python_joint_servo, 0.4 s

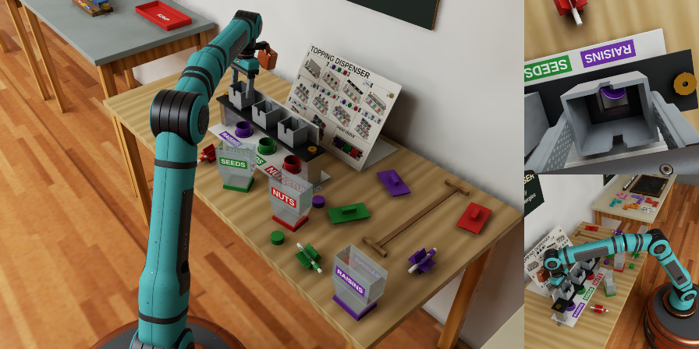R joints -41 26 68 6 93 37, 675 557 186, -18 -1 -98, -6 100 0, 73. Base. Camera -52 -683 1000, 41 65 -64, 82 -56 -4
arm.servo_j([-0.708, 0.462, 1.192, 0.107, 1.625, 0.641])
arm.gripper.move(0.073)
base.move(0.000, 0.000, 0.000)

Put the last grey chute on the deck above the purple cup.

arm.servo_j([-0.707, 0.463, 1.210, 0.107, 1.606, 0.638])
arm.gripper.move(0.064)
